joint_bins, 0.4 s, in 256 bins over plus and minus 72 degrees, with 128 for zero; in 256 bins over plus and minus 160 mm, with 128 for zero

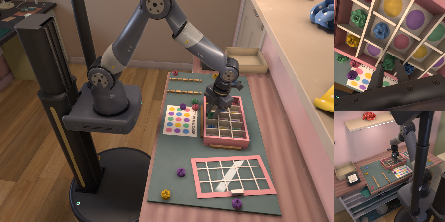R joints 4 42 84 2 62 -50, 504 -25 60, -14 5 -99, 69 -71 -13, 28. Torso joints 500. Base. Camera 391 -794 734, -8 75 -66, 99 10 0

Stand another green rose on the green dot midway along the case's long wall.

127 126 133 126 119 129 59 128 128 128 128
